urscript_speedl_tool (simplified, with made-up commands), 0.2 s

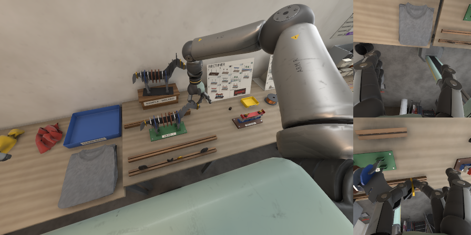R 121 527 499, 16 98 -9, 95 -13 28, 0, tips 0 -9 144, 23 78 145, 0 7 146, -23 78 145. L -506 294 76, 0 100 0, 96 0 28, 126, tips 0 76 145, 23 -74 147, 0 -74 147, -23 -74 147. Base. Head -16 53. Camera 754, 0 80 60, 100 0 0

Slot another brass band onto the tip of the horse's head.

right: speedl(in_tool([0.001, -0.002, 0.010, 0.00, 0.00, 0.00]), a=5)
right: rq_move(255)
right: set_thumb([0.000, -0.060, 0.020])
right: set_index([0.000, 0.000, 0.000])
right: set_middle([0.000, 0.105, 0.060])
right: set_ring([0.000, 0.000, 0.000])
left: speedl(in_tool([0.000, 0.000, 0.000, 0.00, 0.00, 0.00]), a=5)
left: rq_move(0)
left: set_thumb([0.000, 0.000, 0.000])
left: set_index([0.000, 0.000, 0.000])
left: set_middle([0.000, 0.000, 0.000])
left: set_ring([0.000, 0.000, 0.000])
set_base([0.000, 0.000, 0.00])
set_head([0.00, 0.00])
